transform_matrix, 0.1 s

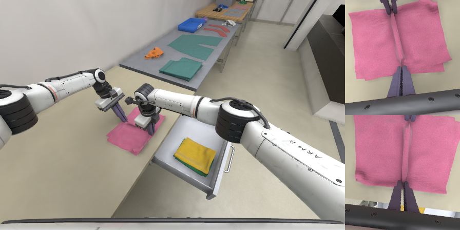R 499 108 818, 3 5 -100, 87 -48 1, 7. L 580 270 819, -11 -21 -97, -88 48 0, 3. Base. Head 0 50. Camera 147 0 1373, 64 0 -77, 0 -100 0
right matrix: 0.483 0.875 0.032 0.499 0.874 -0.484 0.046 0.108 0.056 0.006 -0.998 0.818; gripper: 0.007
left matrix: -0.465 -0.878 -0.110 0.580 -0.854 0.478 -0.207 0.270 0.234 -0.002 -0.972 0.819; gripper: 0.003
base: 0.000 0.000 0.000
head: 0.001 0.873

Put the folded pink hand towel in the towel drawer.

right matrix: 0.468 0.883 0.023 0.499 0.882 -0.469 0.047 0.108 0.052 -0.002 -0.999 0.836; gripper: 0.008
left matrix: -0.459 -0.883 -0.100 0.580 -0.862 0.470 -0.190 0.270 0.215 -0.001 -0.977 0.838; gripper: 0.000
